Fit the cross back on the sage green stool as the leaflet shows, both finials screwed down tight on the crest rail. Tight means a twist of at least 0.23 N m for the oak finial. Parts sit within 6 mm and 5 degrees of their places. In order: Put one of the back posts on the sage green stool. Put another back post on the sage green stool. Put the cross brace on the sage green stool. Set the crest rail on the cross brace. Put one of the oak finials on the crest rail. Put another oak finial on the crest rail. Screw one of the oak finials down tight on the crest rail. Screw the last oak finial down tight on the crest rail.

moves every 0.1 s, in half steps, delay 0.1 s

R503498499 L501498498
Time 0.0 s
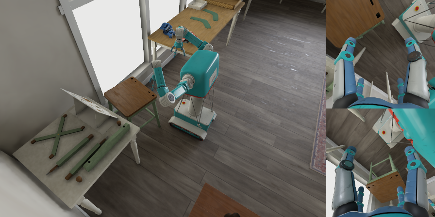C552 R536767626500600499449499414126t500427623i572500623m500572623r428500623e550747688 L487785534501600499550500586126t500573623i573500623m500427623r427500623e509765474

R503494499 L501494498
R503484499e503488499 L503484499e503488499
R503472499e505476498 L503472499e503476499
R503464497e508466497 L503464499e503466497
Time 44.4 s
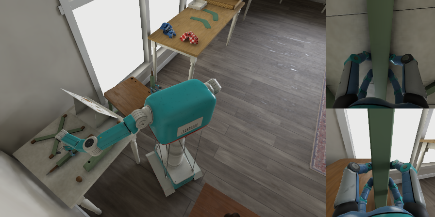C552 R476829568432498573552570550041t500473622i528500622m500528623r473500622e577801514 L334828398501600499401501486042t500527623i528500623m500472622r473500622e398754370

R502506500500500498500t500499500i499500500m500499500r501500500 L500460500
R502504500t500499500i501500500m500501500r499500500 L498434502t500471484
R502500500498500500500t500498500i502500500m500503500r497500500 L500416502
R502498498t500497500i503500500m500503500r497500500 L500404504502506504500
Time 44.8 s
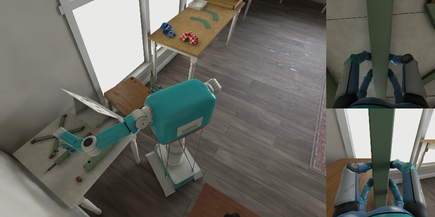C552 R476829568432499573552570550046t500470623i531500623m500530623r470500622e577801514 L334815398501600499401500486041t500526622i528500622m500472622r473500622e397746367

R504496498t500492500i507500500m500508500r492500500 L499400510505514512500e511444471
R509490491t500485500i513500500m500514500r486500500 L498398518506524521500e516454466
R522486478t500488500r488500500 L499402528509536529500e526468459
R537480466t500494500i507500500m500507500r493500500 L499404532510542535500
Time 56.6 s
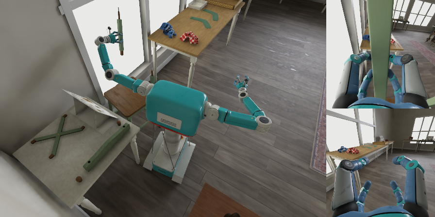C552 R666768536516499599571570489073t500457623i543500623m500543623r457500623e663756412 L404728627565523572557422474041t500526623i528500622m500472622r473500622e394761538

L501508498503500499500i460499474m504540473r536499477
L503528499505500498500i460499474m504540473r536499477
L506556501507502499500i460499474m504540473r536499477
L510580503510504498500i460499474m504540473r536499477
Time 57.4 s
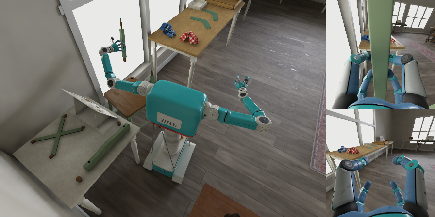C552 R666768536516499599571570489073t500457623i543500623m500543623r457500623e663756412 L407756628568513572554425463041t500526623i528500622m500472622r473500622e396790533

L514614503515504497500t501473486i460499473m504540473r536499477
L514614503513504498500t501473486i460499473m504540473r536499477
L512604504511504497500t501473486i460499473m504540473r536499477
L510592503511504497500t501473486i460499473m504540473r536499477
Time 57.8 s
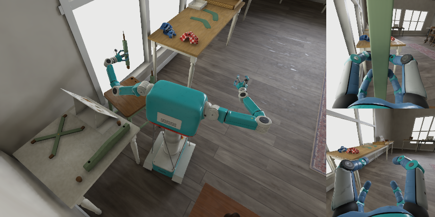C552 R666768536516499599571570489073t500457623i543500623m500543623r457500623e663756412 L411781629570504571551427454041t500526623i528500622m500472622r473500622e405808531

L508578502507502499500t501473486i460499473m504540473r536499477
L504566500t501473486i460499474m504540473r536499477
R499496497 L501552498t501473486i460499474m504540473r536499477e521520502
L500540500500500500500i460499474m504540473r536499478e518514505
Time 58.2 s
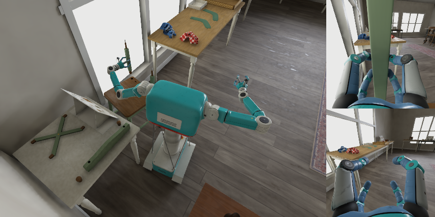C552 R666768536516499599571570489073t500457623i543500623m500543623r457500623e663756412 L412799629571500570550429450041t500526623i528500622m500472622r473500622e410815531

L500526500i460499474m504540473r536499478
Li460499474m504540473r536499478
Lt501473486i460499473m504540472r536499477
Li460499474m504540473r536499478
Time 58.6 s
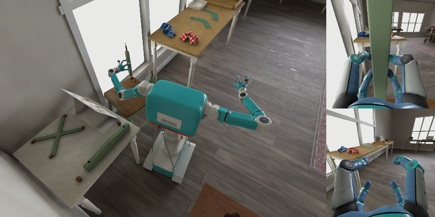C552 R666768536516499599571570489073t500457623i543500623m500543623r457500623e663756412 L412804629571500570550429450041t500526623i528500622m500472622r473500622e411816531

Li460499474m504540473r536499478
L501504498i460499474m504540473r536499478
L503518499i460499474m504540473r536499478
L504528500i460499474m504540473r536499478
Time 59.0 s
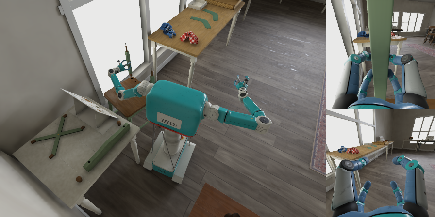C552 R666768536516499599571570489073t500457623i543500623m500543623r457500623e663756412 L412805629571500570550429450041t500526623i528500622m500472622r473500622e412816531

L504528500i460499474m504540473r536499478
L503524499i460499474m504540473r536499478
L500518500i460499474m504540473r536499478
L500514500t501473487i460499474m504540473r536499478
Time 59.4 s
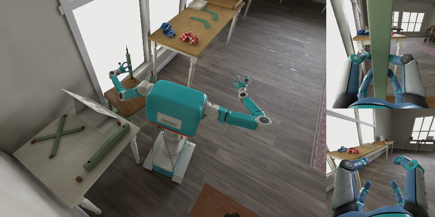C552 R666768536516499599571570489073t500457623i543500623m500543623r457500623e663756412 L413812629571500570550429450041t500526623i528500622m500472622r473500622e414818531

L500512500t501473487i460499474m504540473r536499478
L500512500t501473487i460499474m504540473r536499478
L500510500i460499473m504540473r536499478
L501510498t501473486i460499473m504540472r536499477
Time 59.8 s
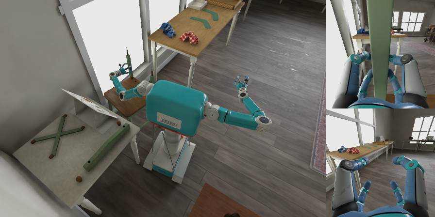C552 R666768536516499599571570489073t500457623i543500623m500543623r457500623e663756412 L413815629571500570550429450041t500526623i528500622m500472622r473500622e414818531

L499510497t501473486i460499473m504540472r536499477
L498510499i460499474m504540473r536499478
L500510500i460499474m504540473r536499478
L500510500i460499474m504540473r536499478
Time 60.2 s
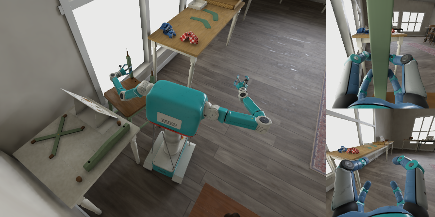C552 R666768536516499599571570489073t500457623i543500623m500543623r457500623e663756412 L413819629571500570549429450041t500526623i528500622m500472622r473500622e415819532

L498510499i460499474m504540473r536499478
L499510497i460499474m504540473r536499478
L501510498i460499474m504540473r536499478
L500510500i460499474m504540473r536499478
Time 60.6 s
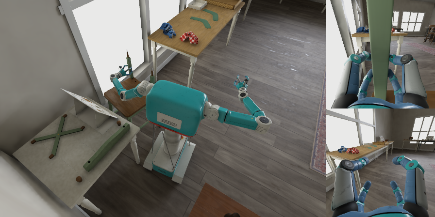C552 R666768536516499599571570489073t500457623i543500623m500543623r457500623e663756412 L413822629571500570550429450041t500526623i528500622m500472622r473500622e416819532

L498510499i460499474m504540473r536499478
L498508499i460499474m504540473r536499478
L499506497t501473487i460499474m504540473r536499478
L501504498t501473487i460499474m504540473r536499478
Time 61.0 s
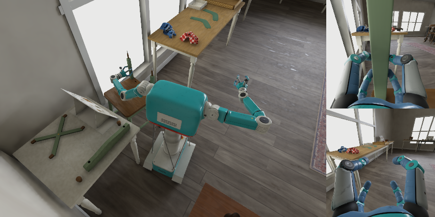C552 R666768536516499599571570489073t500457623i543500623m500543623r457500623e663756412 L413825629571500570549429450041t500526623i528500622m500472622r473500622e416819532

L500502500t501473487i460499474m504540473r536499478
L498504499t501473486i460499473m505540473r536499477
L498506499t501473486i460499473m505539473r536499477
Lt501473486i460499473m505539473r536499477
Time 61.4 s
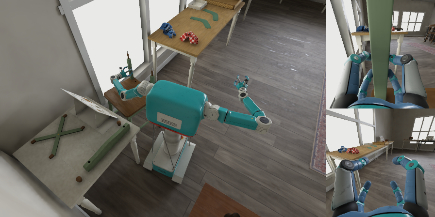C552 R666768536516499599571570489073t500457623i543500623m500543623r457500623e663756412 L413825629571499570549429449041t500526623i528500622m500472622r473500622e416819533

Li460499474m505539474r536499478
Lt501473486i460499473m505539474r536499478
Li460499473m505539474r536499478
L500498500500500500500t501474488i462499475m503539475r534499480
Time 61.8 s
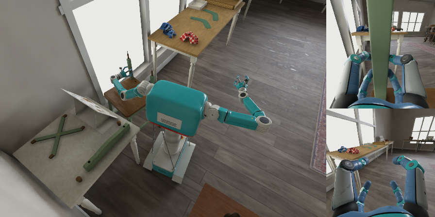C552 R666768536516499599571570489073t500457623i543500623m500543623r457500623e663756412 L413825630571499570549429449041t500526623i528500622m500472622r473500622e416819533

L500500500t500487495i479499491m502521491r518499492
L499502497t500501500i500500501m500500501r500500501
Lt500502500i502500500m500498500r499500500
L499500497499500502500t500502500i503500500m500497500r497500500
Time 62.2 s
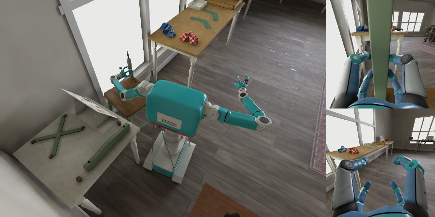C552 R666768536516499599571570489073t500457623i543500623m500543623r457500623e663756412 L413825629571499570549429449043t500528623i529500623m500471623r472500623e416819533

L501498498t500503499i503500499m500497499r497500499
L500494500t500509500i508500500m500492500r491500500
L491490491t500519500i518500500m500481500r481500500
L476484476t500519500i518500500m500480500r480500500
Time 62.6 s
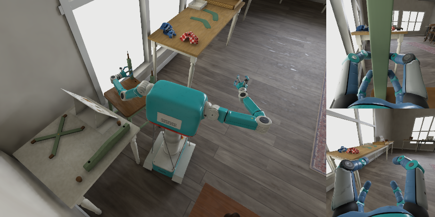C552 R666768536516499599571570489073t500457623i543500623m500543623r457500623e663756412 L413825629571500570550429450056t500535623i535500623m500465623r466500623e416819532

L463478462t500513500i513500500m500487500r486500500
L456472456501500503500t500505500i505500500m500495500
L452456454500500509500r498500500
L454436459499498520500
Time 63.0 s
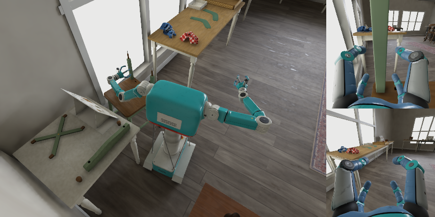C552 R666768536516499599571570489073t500457623i543500623m500543623r457500623e663756412 L405821621571501570551430450087t500550623i550500623m500450623r450500623e410817525

L460414465496496532500
L463392471495496543500
L464382474494496549500e444428470
L463380476493494551500e447420476
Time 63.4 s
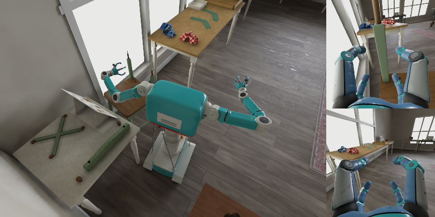C552 R666768536516499599571570489073t500457623i543500623m500543623r457500623e663756412 L396804614567519572567442453088t500551623i550500623m500450623r450500623e401809518

L466382475494494549500
L468380476494496549500
L466380475495496552500
L466382475495494552500
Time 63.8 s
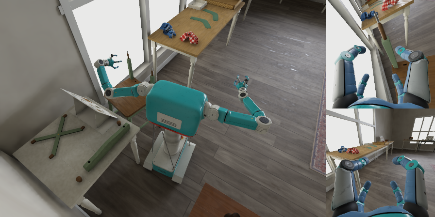C552 R666768536516499599571570489073t500457623i543500623m500543623r457500623e663756412 L388779609552545573586470458087t500551623i550500623m500450623r450500623e390789514

L469392477495494547500
L472402480494496540500
L476420485496496534500
L483442489498496526500
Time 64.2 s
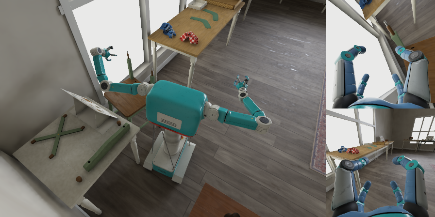C552 R666768536516499599571570489073t500457623i543500623m500543623r457500623e663756412 L380754604527564572592505462087t500551623i550500623m500450623r450500623e386765515

L490466493500498513500
L496486498500500504500
hold
hold
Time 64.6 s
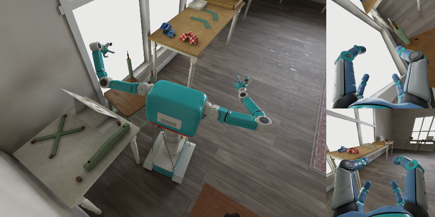C552 R666768536516499599571570489073t500457623i543500623m500543623r457500623e663756412 L378748603520567572592513463087t500551623i550500623m500450623r450500623e386762516

hold
R500492500 L499492497
R500480500e500488500 L499482497e499490502
R499466497e501472498 L499468497e499476502
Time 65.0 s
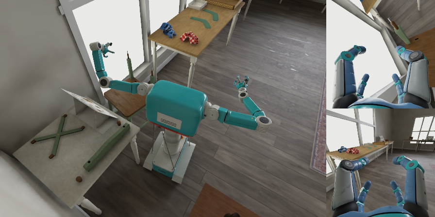C552 R666768536516499599571570489073t500457623i543500623m500543623r457500623e663756412 L378748603520567572592513463087t500551623i550500623m500450623r450500623e386762516

R499454497e499458497 L499456497e497462501
R499446497e498450499 L499446497e499454502
R500444500e498448499 L500444500e500452504
R500452500e500454500 L500452500e499458502
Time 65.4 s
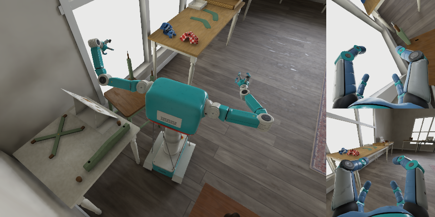C552 R665757536516499599571570489073t500457623i543500623m500543623r457500623e663745412 L378737602520567572592513463087t500551623i550500623m500450623r450500623e386751517

R500456500e500456500 L500456500e500460500
R500458500e500458500 L500458500e498464499
R500458500e500458500 L500458500e500462500
R498458499e500458500 L500458500e500462500
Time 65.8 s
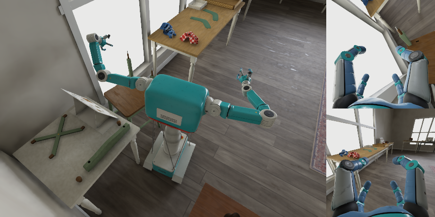C552 R666749536516499599571570489073t500457623i543500623m500543623r457500623e663737412 L377729602520567572592513463087t500551623i550500623m500450623r450500623e386745517

R498458499e500456500 L500456500e500462500
R500458500e500456500 L500458500e498462499
R500460500e499460502 L500460500e497464501
R500468500e502466501 L500466500e500470500
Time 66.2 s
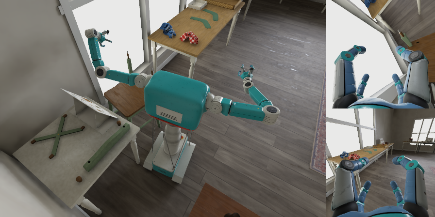C552 R666739536516499599571570489073t500457623i543500623m500543623r457500623e663726412 L378719603520567572592513463087t500551623i550500623m500450623r450500623e385734517

R500480500e502478501 L500478500e499478497
Re502492501 Le499492497
hold
hold
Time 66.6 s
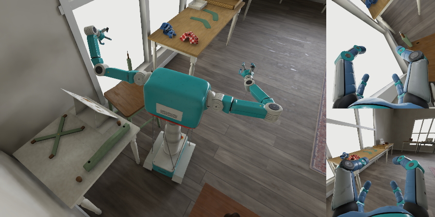C552 R665736536516499599571570489073t500457623i543500623m500543623r457500623e663723412 L378716603520567572592513463087t500551623i550500623m500450623r450500623e385731517

hold
hold
B499500500
B493500500
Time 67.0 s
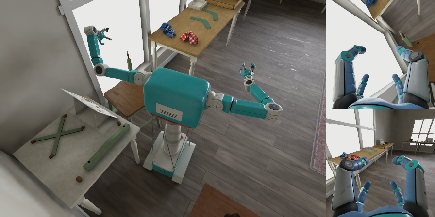C552 R666736536516499599571570489073t500457623i543500623m500543623r457500623e663723412 L378716603520567572592513463087t500551623i550500623m500450623r450500623e385731517

B485500501
B477500499
B468501497
B460501496
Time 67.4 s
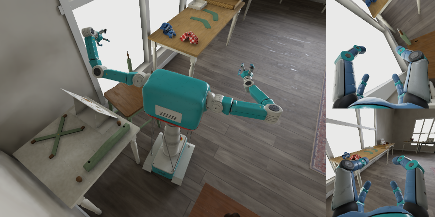C552 R662736532515499599571570490073t500457623i543500623m500543623r457500623e661723408 L374716595519567572592513464087t500551623i550500623m500450623r450500623e382731509

B453501498
B447501499
B442502501
B437501503
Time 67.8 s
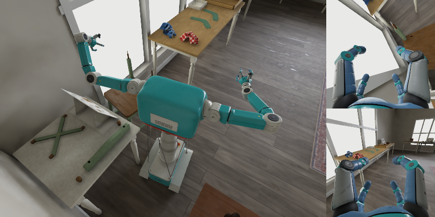C552 R653736511515499599571570490073t500457623i543500623m500543623r457500623e651723384 L364716573519567572592513464087t500551623i550500623m500450623r450500623e371731484

B434501504
B433501505
B432501506
B432501507
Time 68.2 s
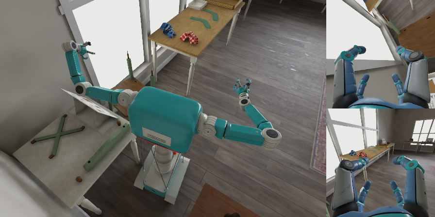C552 R641736484514499599571570490073t500457623i543500623m500543623r457500623e639723357 L352716545518567572593513464087t500551623i550500623m500450623r450500623e359731456

B434501508
B437501508
B441501508
B446501507
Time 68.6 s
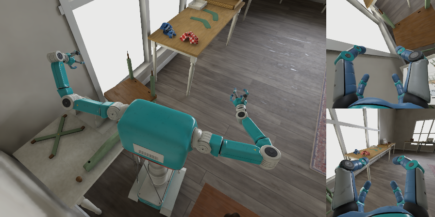C552 R629736459513499599571570491073t500457623i543500623m500543623r457500623e629723333 L339716517518567572593513465087t500551623i550500623m500450623r450500623e348731428

B452501507
B459501507
R502498504 B467500506
B476500506
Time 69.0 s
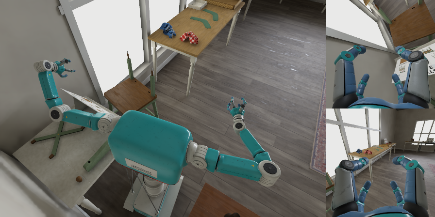C552 R620735441512499599571570492073t500457623i543500623m500543623r457500623e622723317 L330715497517566573593513466087t500551623i550500623m500450623r450500623e341731410

B485500505
B493500503
hold
hold
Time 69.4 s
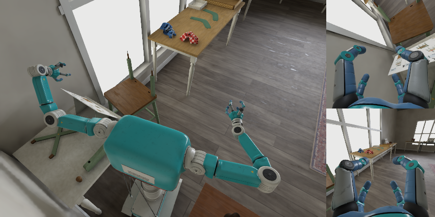C552 R618736438512499599571570492073t500457623i543500623m500543623r457500623e621723314 L327716491517567573593513467087t500551623i550500623m500450623r450500623e339731405

hold
hold
hold
hold
